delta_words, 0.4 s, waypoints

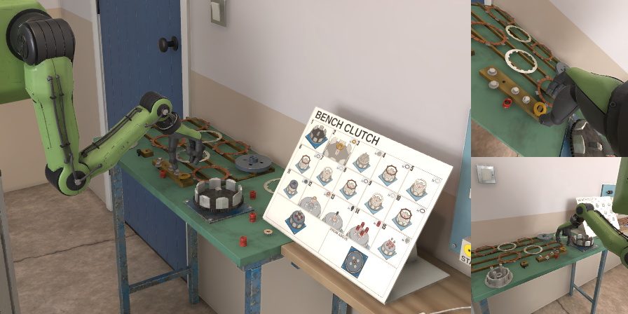R -139 777 1764, -1 100 0, 74 0 67, 50, tips 15 14 124, 24 79 126, 6 79 125, -10 41 66. Base. Camera 844, 0 40 92, 100 -1 0

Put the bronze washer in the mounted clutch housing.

R left 2 down 6 cw 1 close 5t500502500i500498500m500498500r500500499 B500500500
